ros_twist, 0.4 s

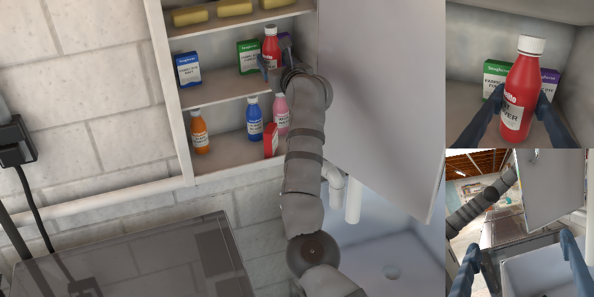R 245 -287 98, 51 85 -7, 86 -52 -2, 124. L 837 -41 287, 94 -31 -11, -31 -95 0, 41. Camera -21 583 816, 71 -37 -60, -53 -84 -11

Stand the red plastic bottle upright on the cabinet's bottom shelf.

right_twist: {linear: {x: 0.000, y: 0.000, z: 0.000}, angular: {x: 0.00, y: 0.00, z: 0.00}}
right_gripper: {position: 0.124}
left_twist: {linear: {x: -0.001, y: 0.001, z: 0.031}, angular: {x: 0.00, y: 0.00, z: 0.00}}
left_gripper: {position: 0.032}
